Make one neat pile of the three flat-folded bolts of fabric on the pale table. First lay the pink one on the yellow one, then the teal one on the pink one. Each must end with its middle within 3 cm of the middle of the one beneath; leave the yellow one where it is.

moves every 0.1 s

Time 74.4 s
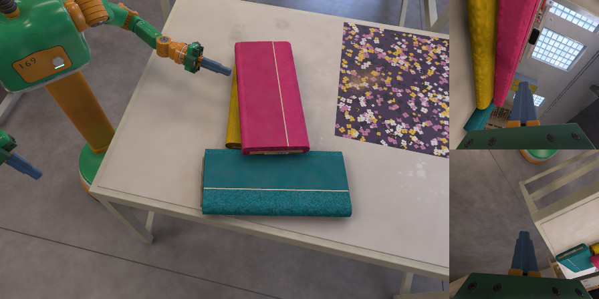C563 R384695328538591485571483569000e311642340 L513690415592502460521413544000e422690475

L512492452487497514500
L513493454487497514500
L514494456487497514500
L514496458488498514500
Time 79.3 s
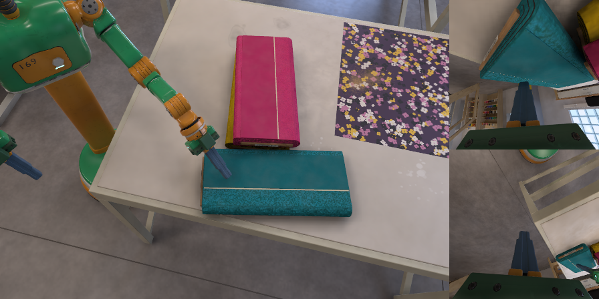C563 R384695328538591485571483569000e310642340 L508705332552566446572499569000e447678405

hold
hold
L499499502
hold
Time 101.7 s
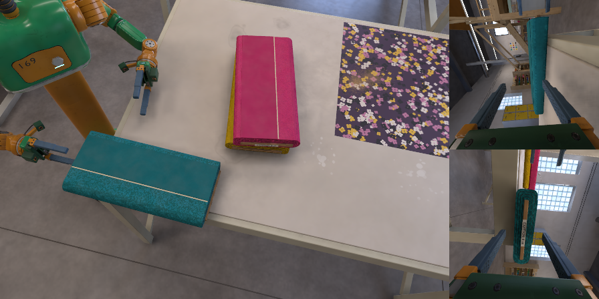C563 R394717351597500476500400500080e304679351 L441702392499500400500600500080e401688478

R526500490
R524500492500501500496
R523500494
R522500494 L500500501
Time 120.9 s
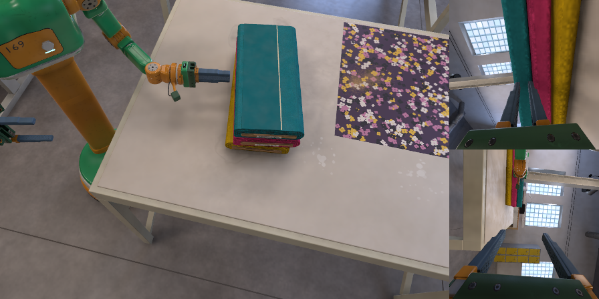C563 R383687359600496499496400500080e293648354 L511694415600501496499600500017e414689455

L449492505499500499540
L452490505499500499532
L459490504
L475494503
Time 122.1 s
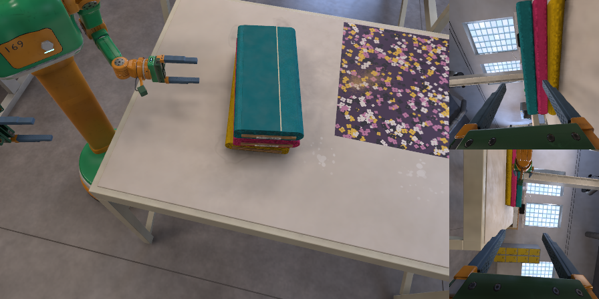C563 R382687359600496499496400500080e293648354 L487690416600500496500600500080e397685460

hold
hold
hold
hold
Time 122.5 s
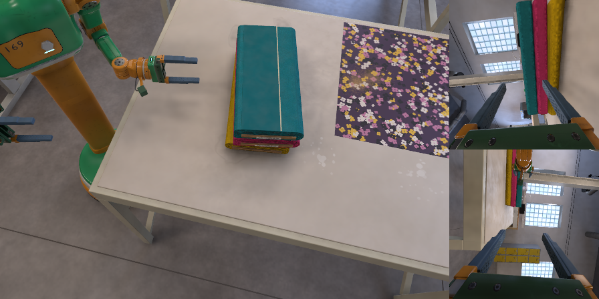C563 R382687359600496499496400500080e293648354 L487690416600500496500600500080e397685460

done
